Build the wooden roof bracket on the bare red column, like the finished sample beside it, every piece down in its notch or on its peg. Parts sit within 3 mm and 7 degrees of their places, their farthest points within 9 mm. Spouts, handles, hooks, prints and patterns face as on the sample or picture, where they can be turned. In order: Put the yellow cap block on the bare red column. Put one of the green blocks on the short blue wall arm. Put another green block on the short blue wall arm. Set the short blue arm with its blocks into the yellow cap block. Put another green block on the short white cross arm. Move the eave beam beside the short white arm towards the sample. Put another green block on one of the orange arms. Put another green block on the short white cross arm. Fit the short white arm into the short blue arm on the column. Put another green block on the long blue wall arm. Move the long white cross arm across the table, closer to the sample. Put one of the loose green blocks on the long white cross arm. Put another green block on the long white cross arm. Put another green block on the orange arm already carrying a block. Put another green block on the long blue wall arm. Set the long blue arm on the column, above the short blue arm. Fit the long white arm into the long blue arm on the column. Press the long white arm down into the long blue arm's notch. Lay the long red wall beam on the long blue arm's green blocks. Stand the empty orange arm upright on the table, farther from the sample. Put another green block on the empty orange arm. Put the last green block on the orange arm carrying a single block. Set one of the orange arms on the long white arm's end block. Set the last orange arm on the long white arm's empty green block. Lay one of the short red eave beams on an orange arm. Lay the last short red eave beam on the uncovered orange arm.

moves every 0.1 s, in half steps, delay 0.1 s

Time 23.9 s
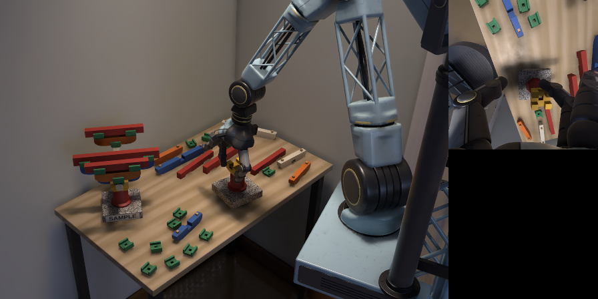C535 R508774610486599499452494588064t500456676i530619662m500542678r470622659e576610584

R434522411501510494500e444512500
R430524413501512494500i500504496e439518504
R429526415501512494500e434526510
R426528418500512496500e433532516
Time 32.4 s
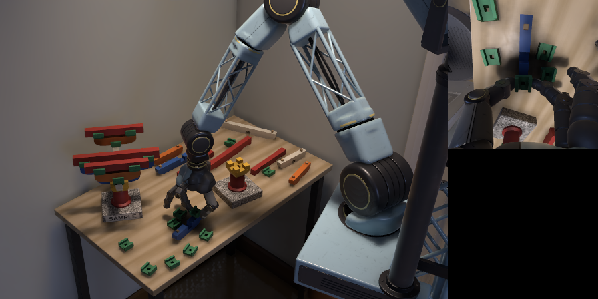C535 R484800597498600503416496554026t500474675i530594676m500524678r470594677e547633603

hold
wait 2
R500498500t500511496m500483494
Rt500501500m500499500
R499498502t500499500m500501500
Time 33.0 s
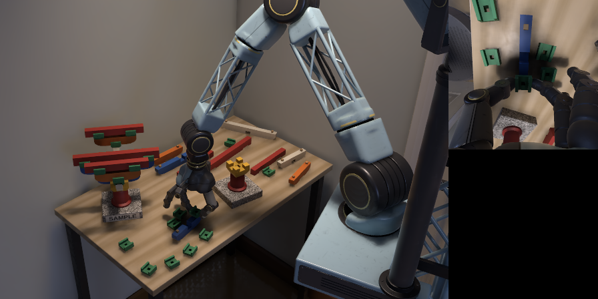C535 R484800597498600503416496554027t500474675i530594676m500524678r470594677e547633603

hold
Rt500499500
R500498500t500499500m500500499
R501484498t500495500i500502499m500504500r500502499
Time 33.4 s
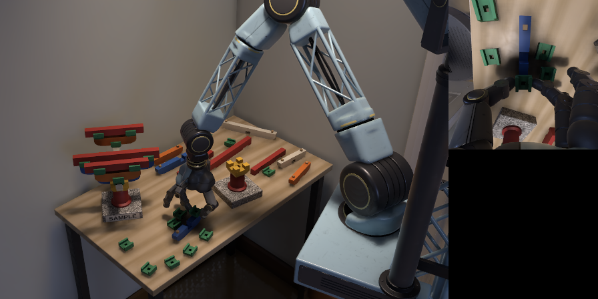C535 R484800597498600503416496554031t500472676i530594676m500526678r470594677e547633603

R498468495t500493500i500515492m500507500r500516491
R493456474500504500500i500517491m500506500r500519489e519474481
R482454448500508500500t500497500i500517490m500503500r500519488e508472468
R472466413500514500500i500515490r500515489e479476450
